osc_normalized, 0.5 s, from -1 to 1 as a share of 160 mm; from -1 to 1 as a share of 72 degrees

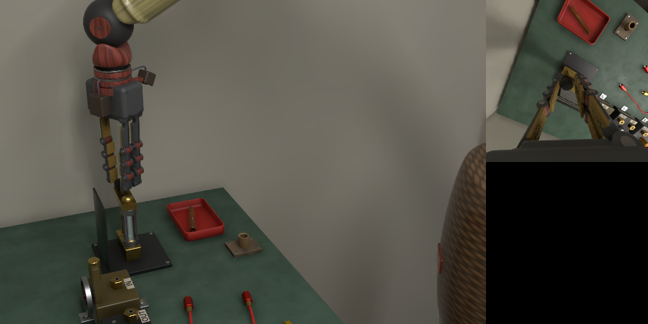R 785 27 157, 0 0 -100, -93 37 0, 34. Camera 369 988 654, 18 -89 -42, -98 -20 1

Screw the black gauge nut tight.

[-0.001, 0.001, 0.000, 0.005, 0.002, 0.792, 0.49]
